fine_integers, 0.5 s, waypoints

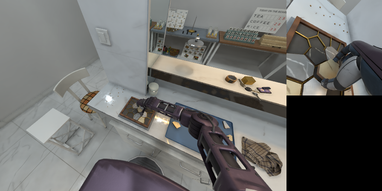R 451 202 51, 1 2 -100, 44 90 2, 29, tips 14 10 104, 12 66 105, 5 37 54, -9 35 48, -18 35 44. Base. Camera 120 30 687, 56 25 -79, 41 -91 0
45150,20221,5132,7005,30546,285,2864,1384,1024,10412,1248,6600,10517,534,3696,5417,-879,3545,4825,-1824,3485,4362,0,0,0

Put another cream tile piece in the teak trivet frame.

45051,20101,5092,7011,30543,280,1363,1440,1832,10325,1321,5813,10422,532,3698,5408,-894,3560,4816,-1794,3486,4348,-2,5,0
